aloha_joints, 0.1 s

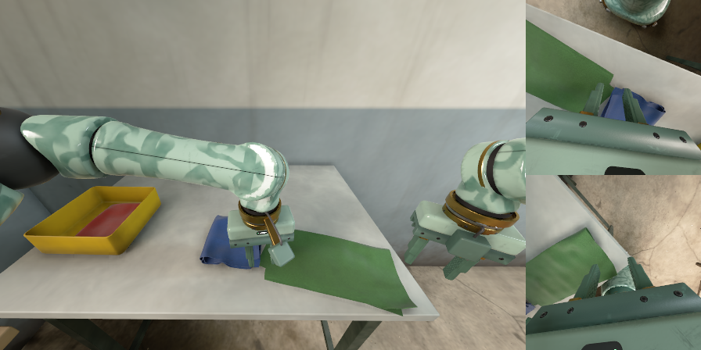R joints 100 73 -70 127 143 -128 -49, 423 -319 921, 1 0 -100, -50 -87 0, 51. L joints 125 14 -102 107 133 -92 123, 446 1 905, 1 -3 -100, -12 99 -3, 35. Torso joints 188. Base. Head 0 32. Camera 227 0 1242, 85 0 -52, 0 -100 0
[2.188, 0.245, -1.773, 1.863, 2.329, -1.605, 2.150, 0.32, 1.751, 1.270, -1.223, 2.216, 2.502, -2.240, -0.862, 0.46, 0.188, 0.000, 0.000, 0.000, 0.000, 0.551]

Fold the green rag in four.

[2.170, 0.243, -1.783, 1.881, 2.276, -1.566, 2.272, 0.32, 1.749, 1.269, -1.223, 2.216, 2.500, -2.239, -0.863, 0.46, 0.188, 0.000, 0.000, 0.000, -0.002, 0.551]
